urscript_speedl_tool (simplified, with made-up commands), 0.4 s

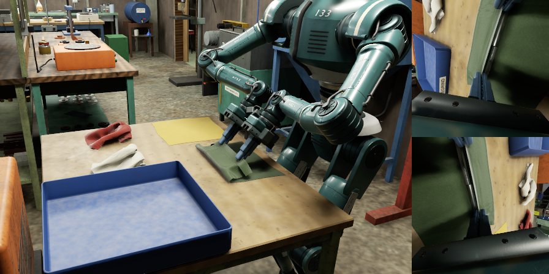R 66 475 1152, -59 76 -25, -70 -64 -31, 2. L 114 474 1029, -60 76 -25, 70 65 30, 2. Base. Camera 518, 1 37 93, 100 -2 0

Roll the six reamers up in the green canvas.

right: speedl(in_tool([0.000, -0.002, 0.000, 0.00, 0.00, 0.00]), a=5)
right: rq_move(255)
left: speedl(in_tool([0.000, 0.002, 0.002, 0.00, 0.00, 0.00]), a=5)
left: rq_move(255)
set_base([0.000, 0.000, 0.000])
